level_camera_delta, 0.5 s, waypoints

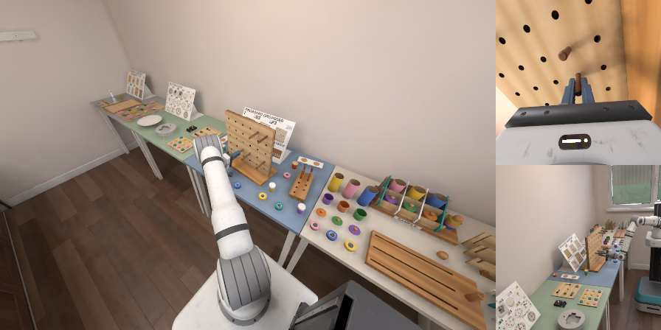R -62 662 840, 68 -4 73, -16 97 20, 11. Base. Head -51 42. Camera 790, 0 67 74, 100 0 0

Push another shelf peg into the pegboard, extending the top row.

R498499498501500500517 B500500500
